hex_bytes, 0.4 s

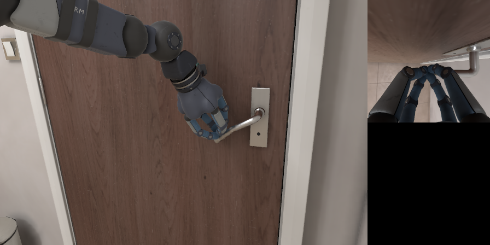R 73 207 578, 44 83 36, 49 11 -86, 0, tips 0 -11 148, 10 -3 148, 0 2 143, -12 -2 148. Base. Camera 1193, -1 30 95, 100 5 0

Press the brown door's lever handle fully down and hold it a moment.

8DC78A6558507C683BFFF800800800800800800800800800800800800800800800
